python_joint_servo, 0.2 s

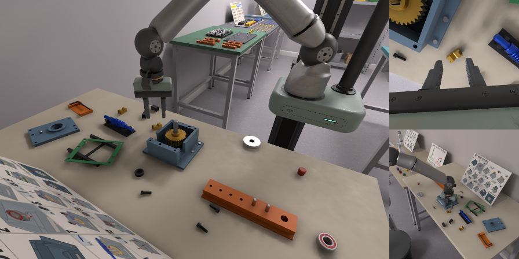R joints 65 49 31 86 -28 54 -59, 459 -418 60, 0 1 -100, 56 -83 -1, 39. Torso joints 511. Base. Camera 918 -42 421, -73 -36 -59, -47 88 4
arm.servo_j([1.135, 0.847, 0.543, 1.494, -0.495, 0.945, -1.037])
arm.gripper.move(0.039)
torso.move(0.511)
base.move(0.000, 0.000, 0.000)

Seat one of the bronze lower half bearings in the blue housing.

arm.servo_j([1.091, 0.823, 0.469, 1.494, -0.422, 0.930, -0.781])
arm.gripper.move(0.038)
